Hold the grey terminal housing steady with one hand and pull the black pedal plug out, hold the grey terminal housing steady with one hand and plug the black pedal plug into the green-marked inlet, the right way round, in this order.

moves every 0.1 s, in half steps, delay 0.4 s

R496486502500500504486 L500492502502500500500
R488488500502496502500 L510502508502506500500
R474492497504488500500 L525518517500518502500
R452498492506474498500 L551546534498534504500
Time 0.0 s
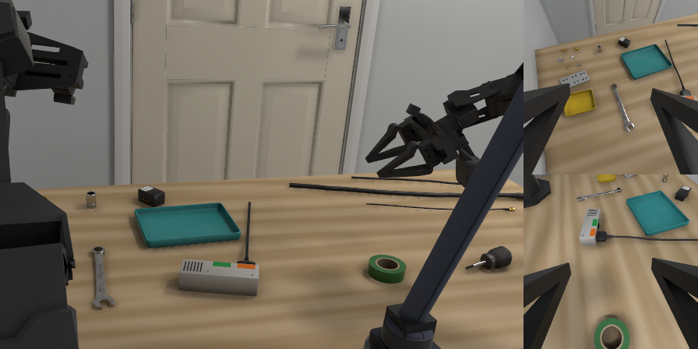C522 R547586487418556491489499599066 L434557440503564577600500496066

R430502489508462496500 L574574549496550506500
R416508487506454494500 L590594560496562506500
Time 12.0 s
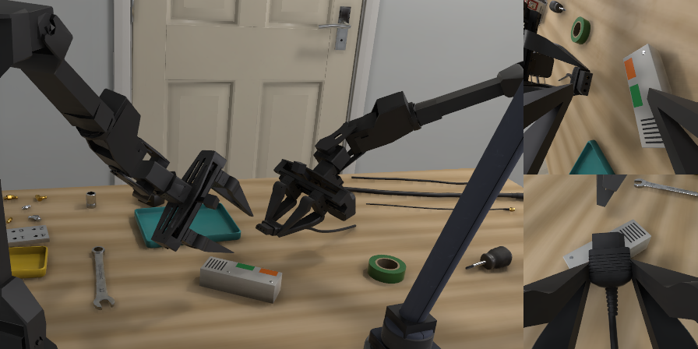C522 R509612474436560451436493576030 L498608464576559528462574445061

L506472498
L504478498510500492500
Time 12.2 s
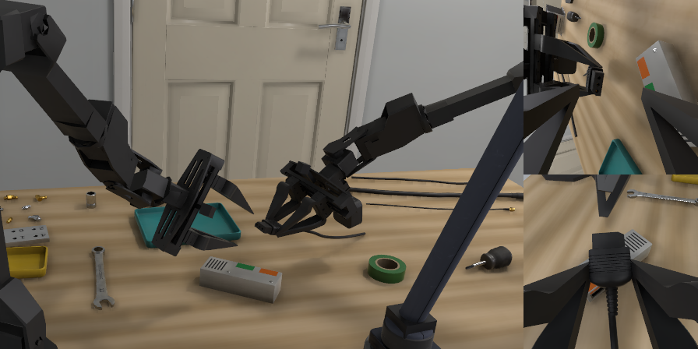C522 R508610471430556456444494582030 L498606464579549536464586463046

hold
hold
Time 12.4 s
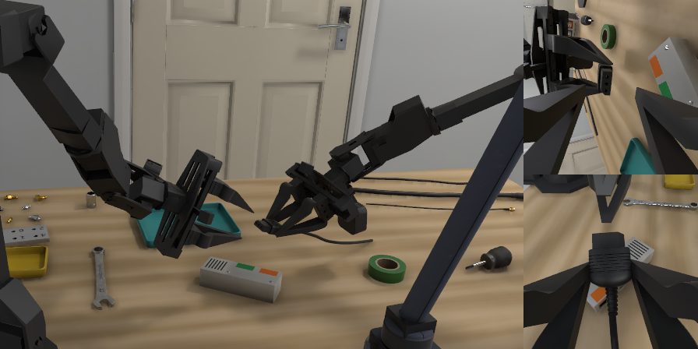C522 R508608469426553459450495586030 L499603463582540541467591476041

L510492502
L518496509502502496490
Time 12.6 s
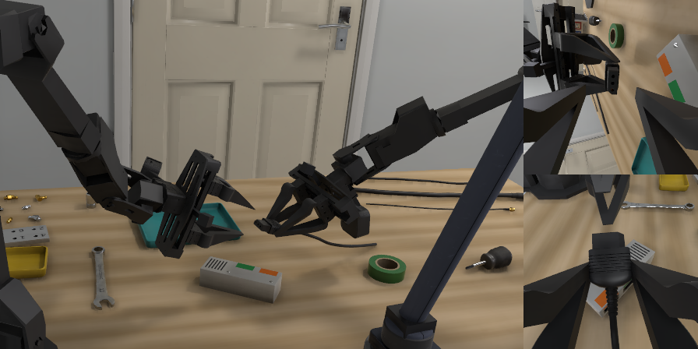C522 R508608468424552462453496588030 L499602463583535543470594482041

L529506515
L539508526500500494500
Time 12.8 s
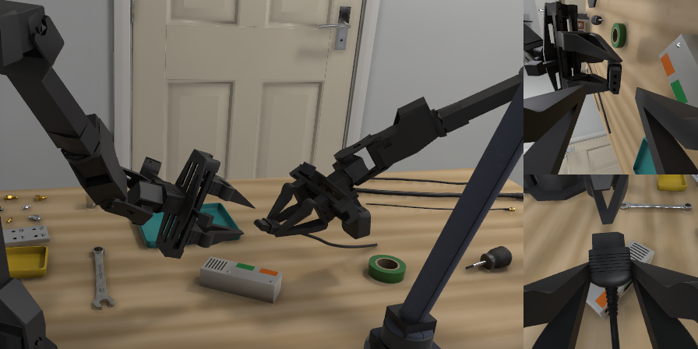C522 R508608468423552462454497589030 L499601463583534543471594482041

L545506530
L547502530504500494500
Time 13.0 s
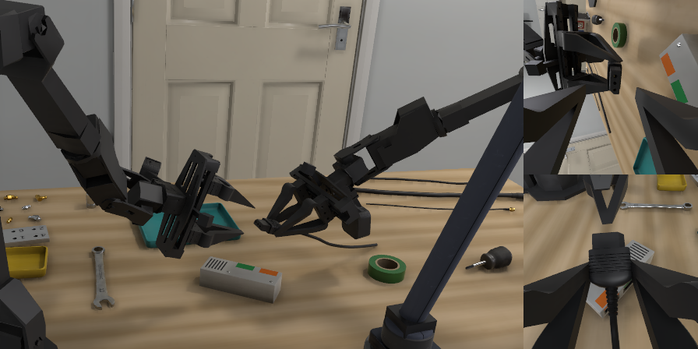C522 R508608468423552462454497589030 L500601463583534544471594482041

L539498528
L529496523
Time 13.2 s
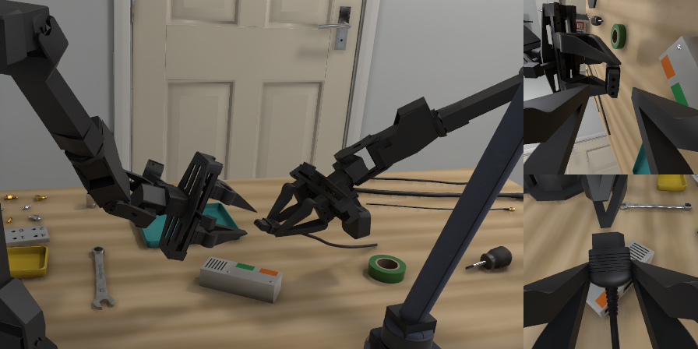C522 R508608468423552462454497589030 L501603464584534543471594482031

L519492517
hold
